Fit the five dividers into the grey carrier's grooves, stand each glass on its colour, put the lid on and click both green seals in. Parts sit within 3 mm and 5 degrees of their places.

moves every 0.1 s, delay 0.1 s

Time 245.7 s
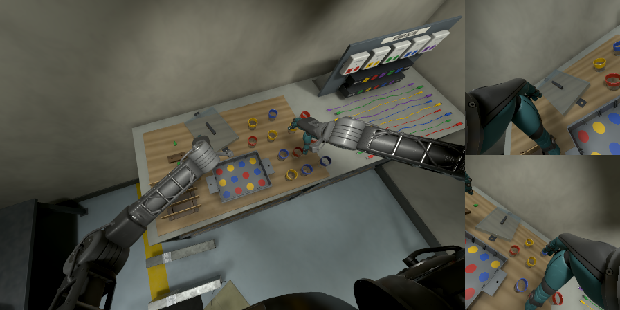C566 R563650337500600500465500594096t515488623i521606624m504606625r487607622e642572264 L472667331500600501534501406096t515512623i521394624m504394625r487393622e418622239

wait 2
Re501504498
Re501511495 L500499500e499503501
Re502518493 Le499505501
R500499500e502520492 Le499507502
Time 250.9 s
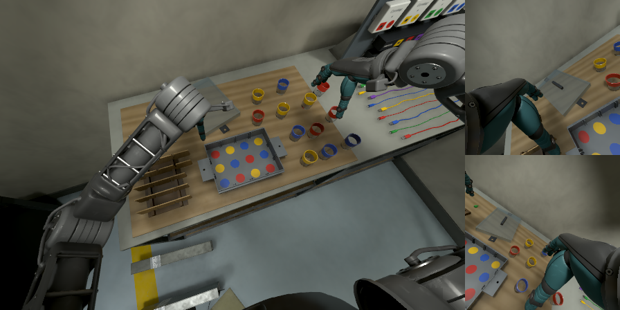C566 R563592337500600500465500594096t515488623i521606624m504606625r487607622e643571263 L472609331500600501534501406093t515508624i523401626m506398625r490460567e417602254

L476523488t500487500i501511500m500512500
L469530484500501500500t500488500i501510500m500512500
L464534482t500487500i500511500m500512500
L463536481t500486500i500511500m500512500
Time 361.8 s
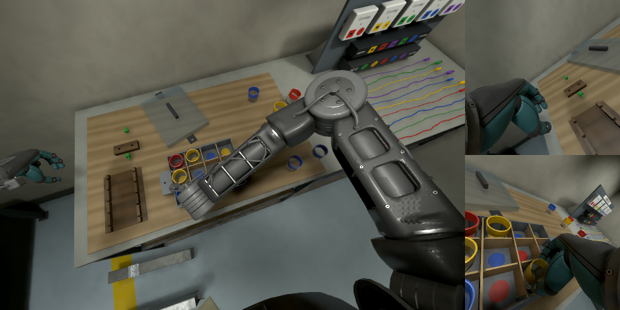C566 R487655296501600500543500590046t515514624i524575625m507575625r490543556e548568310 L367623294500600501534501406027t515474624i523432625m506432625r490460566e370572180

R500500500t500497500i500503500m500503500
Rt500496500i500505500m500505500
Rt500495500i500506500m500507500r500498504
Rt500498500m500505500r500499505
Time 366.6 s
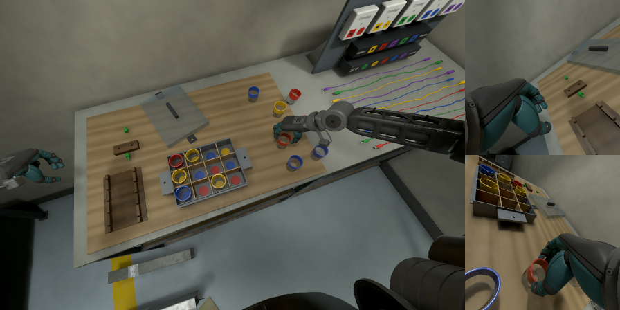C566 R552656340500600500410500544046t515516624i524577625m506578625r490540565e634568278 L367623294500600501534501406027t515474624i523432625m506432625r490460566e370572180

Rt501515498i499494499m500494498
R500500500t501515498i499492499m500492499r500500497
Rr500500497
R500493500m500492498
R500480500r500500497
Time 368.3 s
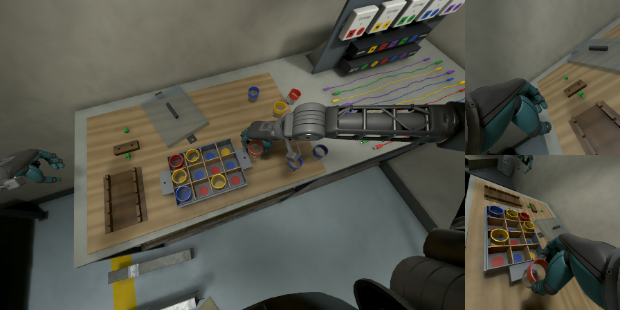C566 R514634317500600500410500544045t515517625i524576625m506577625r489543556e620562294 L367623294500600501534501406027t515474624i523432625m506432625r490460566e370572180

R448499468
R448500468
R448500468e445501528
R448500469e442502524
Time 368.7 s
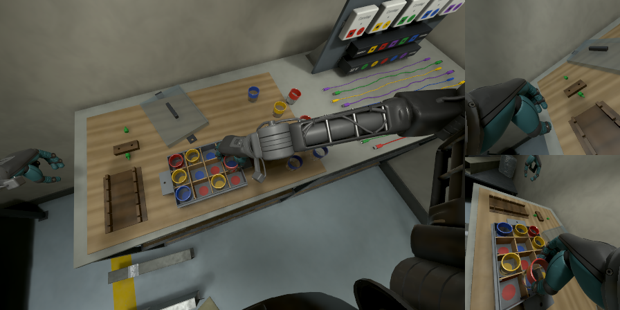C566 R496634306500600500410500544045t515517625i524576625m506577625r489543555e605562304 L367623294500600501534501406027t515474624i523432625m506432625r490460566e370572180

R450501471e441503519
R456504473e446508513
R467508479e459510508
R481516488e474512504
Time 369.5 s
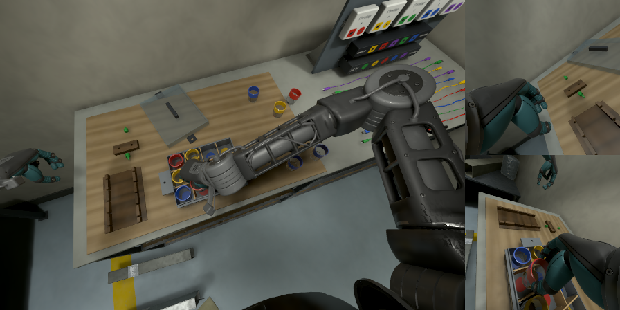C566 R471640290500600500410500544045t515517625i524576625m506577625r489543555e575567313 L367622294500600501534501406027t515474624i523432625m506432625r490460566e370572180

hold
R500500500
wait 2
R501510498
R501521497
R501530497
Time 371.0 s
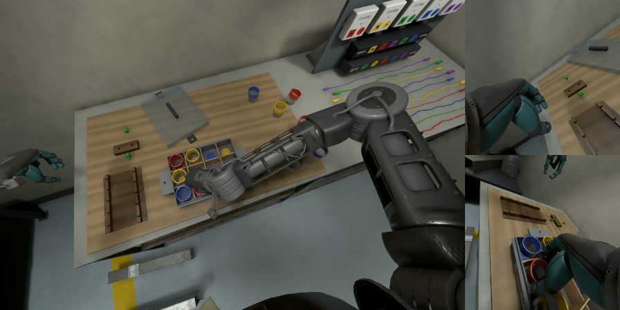C566 R471655290500600500410500544049t515515625i524578625m506579625r489543555e573577312 L367623294500600501534501406027t515474624i523432625m506432625r490460566e370572180

Rt500497500m500503500r501499505
Rt500497500m500501500r501500506
R501493500t500495500i500502500m500502500r500499505
R502481500r500499505
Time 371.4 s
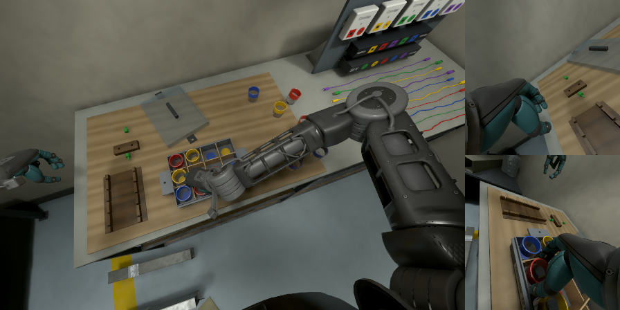C566 R471655290500600500410500544056t515512625i524583625m506583625r490542562e573576312 L367623294500600501534501406027t515474624i523432625m506432625r490460566e370572180

R507474502500497500500t500497500r500499503
R517479505500491500500t500500499
R528488509500486500500t500501500r500500501
R537495511500482500500e542477492 Le500501500
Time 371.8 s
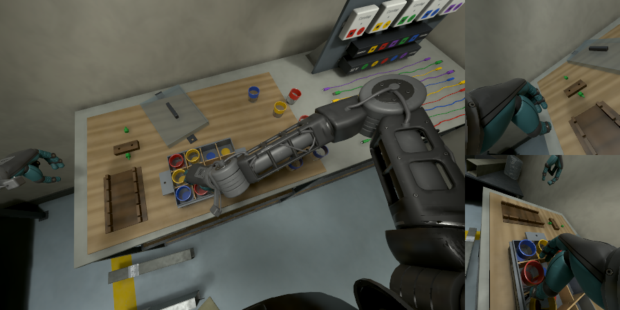C566 R474647290500600500408500539062t515508624i524584625m506585625r490540565e578571312 L367623294500600501534501406027t515474624i523432625m506432625r490460566e370572180

R540499512500480499500
R541500512500479499500
R541500512499479500500e536477485
R541500512500479500500e537485483
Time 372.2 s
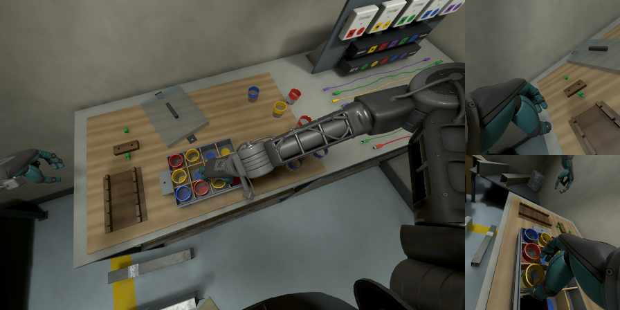C566 R491646295501600500401500510061t515509625i524584625m506585625r490540566e599559307 L367623294500600501534501406027t515474624i523432625m506432625r490460566e370572180

R540500513500480500500e535494482
R539501511500481499500e537509480
R538499511500481499500
R539500511500479499500
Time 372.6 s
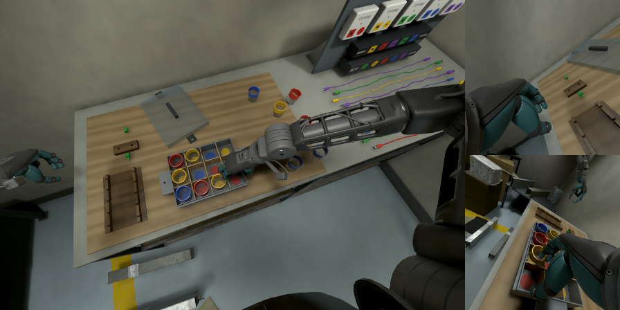C566 R505645300500600500401500487061t515509625i524584625m506585625r490540566e610559301 L367622294500600501534501406027t515474624i523432625m506432625r490460566e370572180

R540500511500478500500
R542501512500478500500
R542500511500479500500e518505484
R541500511500479500500e514502487
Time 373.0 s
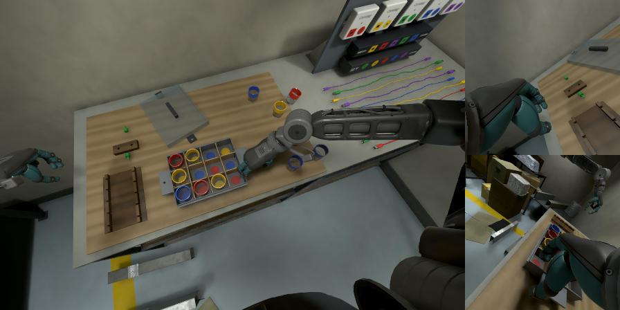C566 R521645304500600500409500460061t515509625i524584625m506585625r490540566e621564293 L367622294500600501534501406027t515474624i523432625m506432625r490460566e370572180

R541500512500479500500e511501489
R541501512500478499500e510502491
R542500512500479499500e507501492
R541500512500479499500e505501495
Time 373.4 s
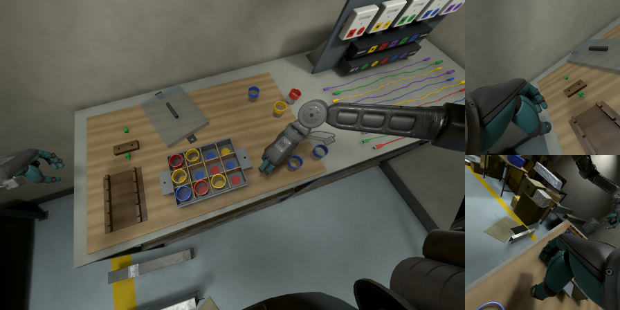C566 R540646309500600500426500432061t515509625i524584625m506585625r490540566e627566287 L367623294500600501534501406027t515474624i523432625m506432625r490460566e370572180

R541500512500479499500e504500495
R539500511500479499500e503500497
R535502510501482499500e502500498
R525506508501487499500
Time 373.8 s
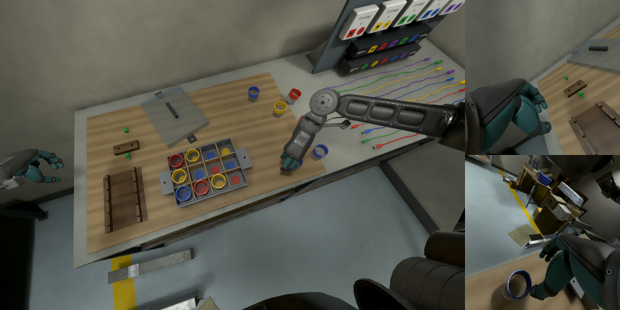C566 R554646313500600500446500416061t515509625i524584625m506585625r490540566e629566285 L367623294500600501534501406027t515474624i523432625m506432625r490460566e370572180

R514509504500493499500
R505507502
hold
hold
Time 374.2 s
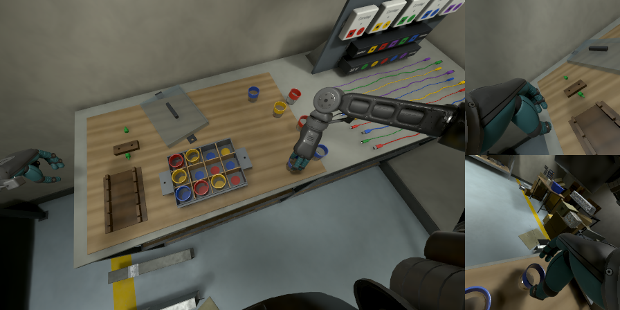C566 R561648315500600500456500410061t515509625i524584625m506585625r490540566e629566286 L367623294500600501534501406027t515474624i523432625m506432625r490460566e370572180

hold
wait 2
R499508499t500502500i500499500m500498500
R498516499t500503500i499498500
R498520499t500508500i499496500m500496500r500500498
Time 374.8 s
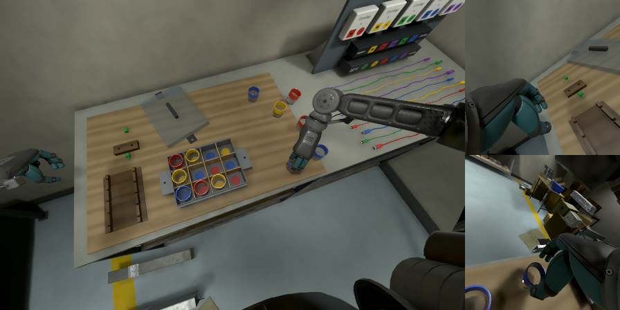C566 R561651315501600500456500410058t515510625i524583625m506583625r490540566e628567286 L367623294500600501534501406027t515474624i523432625m506432625r490460566e370572180

R499517499t500504500i500495500m500495500r500499500
R500510500t500504500i500495500m500495500
Rt500504500i500495500m500495500r500500501
R500501500i500495500m500495500
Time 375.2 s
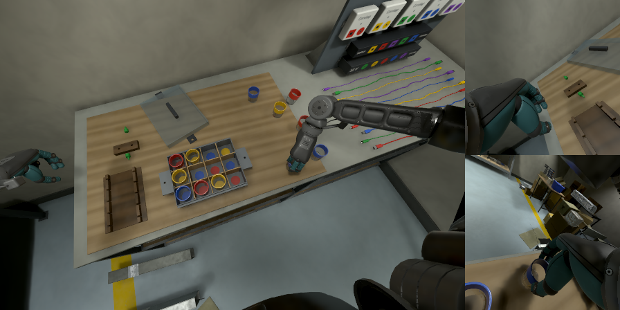C566 R560656315501600500456500410049t515515625i524578625m506579625r490540566e627568288 L367623294500600501534501406027t515474624i523432625m506432625r490460566e370572180

Rt500499500i500499500m500499500
Rt500506499i500498500m500498499r500500499
Rt501512498i500496499m500496498r500500497
Rt501516497i499494499m500494498
Rt501514498r500500497
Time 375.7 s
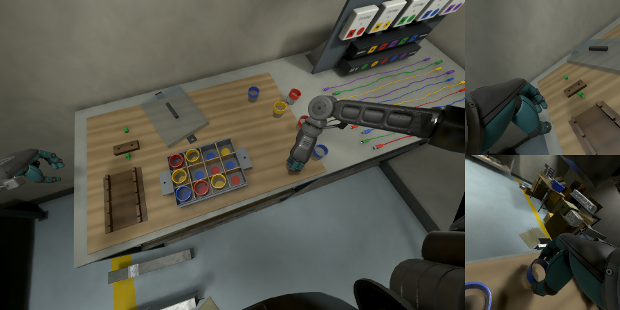C566 R560656315500600500456500410046t515516624i524576625m506577625r490540565e627568288 L367623294500600501534501406027t515474624i523432625m506432625r490460566e370572180

Rt501514498i499492499m500492499r500500497
R500493500r500500497
R500480500r500500497
R498464500
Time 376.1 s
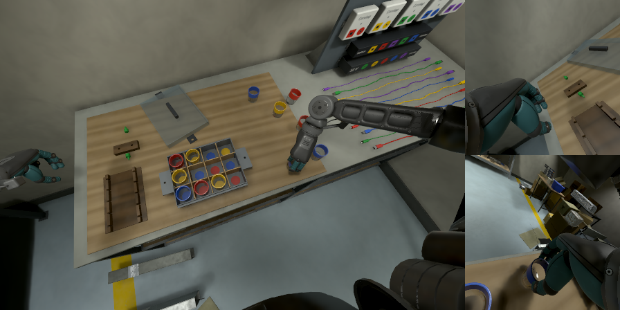C566 R560653315501600500456500410044t516517624i524576625m506577625r490540560e628568287 L367623294500600501534501406027t515474624i523432625m506432625r490460566e370572180

R496451500r500501497e507488491 Le500501500
R484452498e501488499
R465465496e489488512
R448482494r500501499e476492525
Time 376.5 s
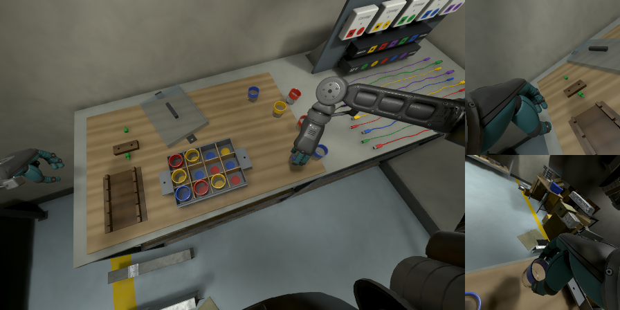C566 R557637315501600500456501410044t516517624i524576625m506576625r490541557e629564285 L367623294500600501534501406027t515474624i523432625m506432625r490460566e370572180

R440493494e466492532
R439499494e462493532
R440500494500500501500r500501499
R440500494
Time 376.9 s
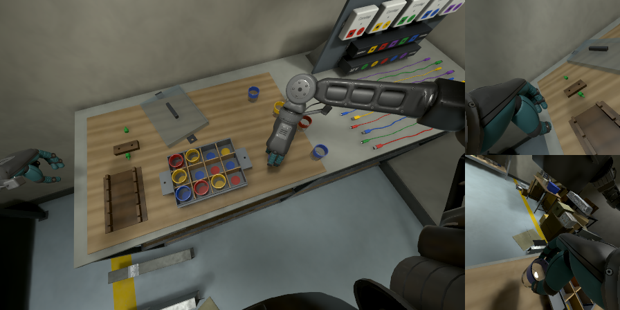C566 R531634312501600500456500410044t516517624i524576625m506576625r490542556e613560299 L367623294500600501534501406027t515474624i523432625m506432625r490460566e370572180

R440499493e456497525
R440500494e453498523
R440500494e451498520
R440500494e450503517
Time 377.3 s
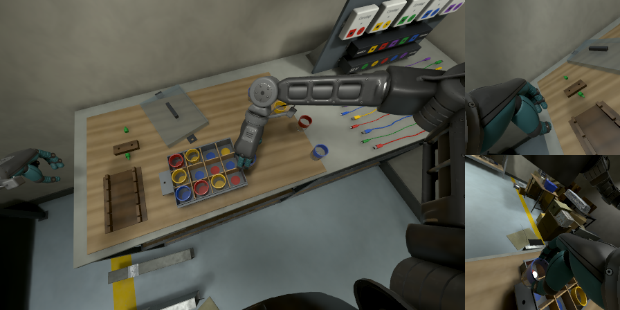C566 R507634309501600500456500410044t516517624i524576625m506576625r490543556e594560308 L367623294500600501534501406027t515474624i523432625m506432625r490460566e370572180

R440499493e447503514
R440499493500500501500e448502510
R440500493e445504507
R443501494e448504503
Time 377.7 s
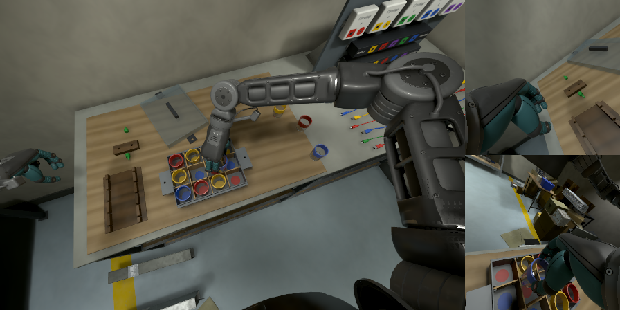C566 R486634307501600500456500410044t516517624i524576625m506576625r490543556e578561312 L367623294500600501534501406027t515474624i523432625m506432625r490460566e370572180

R449503495e452506500
R462509496
R478516498
R491517499
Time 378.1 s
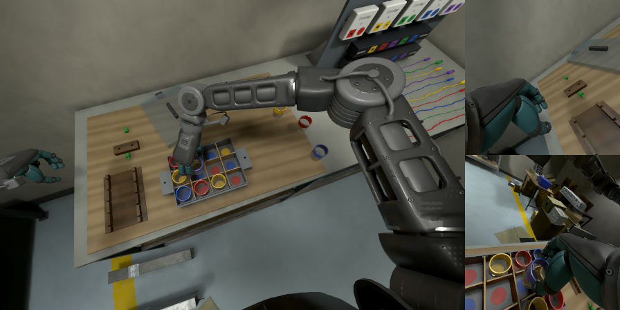C566 R467637305501600500456500410044t516517624i524576625m506576625r490543556e559563312 L367623294500600501534501406027t515474624i523432625m506432625r490460566e370572180

R498510500
hold
hold
hold
hold
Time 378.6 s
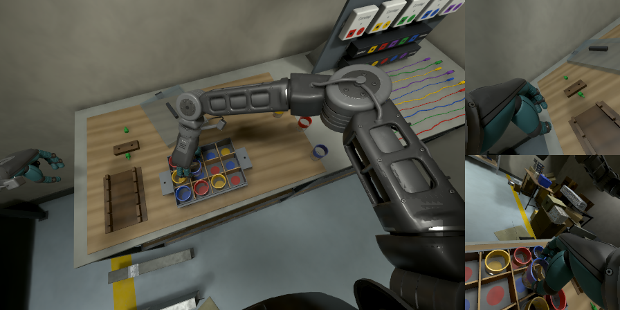C566 R466640305500600500456500410044t516517624i524576625m506576625r490543556e556567312 L367623294500600501534501406027t515474624i523432625m506432625r490460566e370572180

R501510502500500501500
R502521503e499511500
R502529503500500501500e498514499 Le500501500
R501529501e495515499
R500523500e495512499
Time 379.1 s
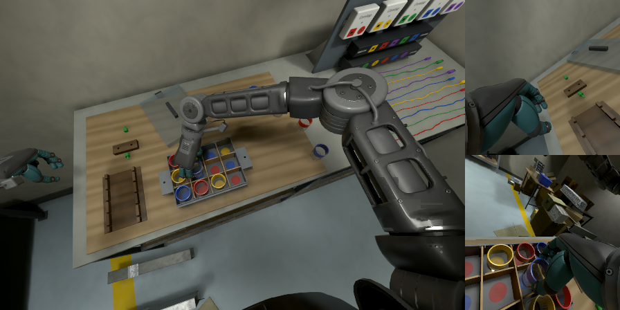C566 R467646306499600500456500410044t516517624i524576625m506576625r490543556e556569312 L367622294500600501534500406027t515474624i523432625m506432625r490460566e370572180

R500519500t500511498i499494499m500494498
R500508500t500504500i500498500m500498500
R500504500t500499500i500501500m500501500
Rt500497500i500503500m500503500
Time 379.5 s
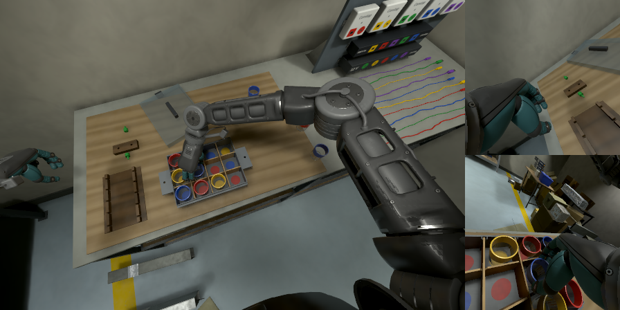C566 R467654306499600500456499410045t515516624i524576625m506577625r490543556e555573312 L367622294500600501534501406027t515474624i523432625m506432625r490460566e370572180

Rt500496500i500505500m500505500
Rt500495500i500505500m500506500r500498504
Rt500497500m500503500r500497506
Rt500499500r500498507
